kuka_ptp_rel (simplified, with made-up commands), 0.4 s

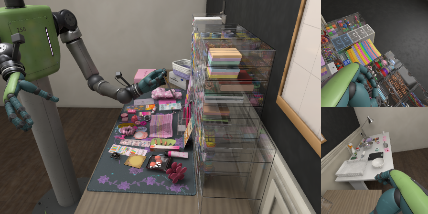R joints 39 58 -36 139 21 -106 141, 500 -294 345, 72 25 -65, 25 -96 -10, 96, tips 15 -12 123, 21 106 124, 4 106 125, -13 107 122, -28 104 102. L joints 17 6 -25 87 76 52 9, 654 177 311, 91 -21 37, -11 -96 -27, 0, tips 18 -36 106, 19 -53 108, 7 -45 65, -10 -42 58, -22 -41 52. Camera 1064 -628 655, -42 77 -48, 89 46 -2

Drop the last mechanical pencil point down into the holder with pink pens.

R: PTP_REL {A1 -0.04, A2 0.05, A3 0.04, A4 0.02, A5 0.03, A6 0.04, A7 0.02}
L: PTP_REL {A1 5.73, A2 6.61, A3 -3.20, A4 -1.52, A5 26.79, A6 17.15, A7 -12.84}
L: GRIP(0.4)
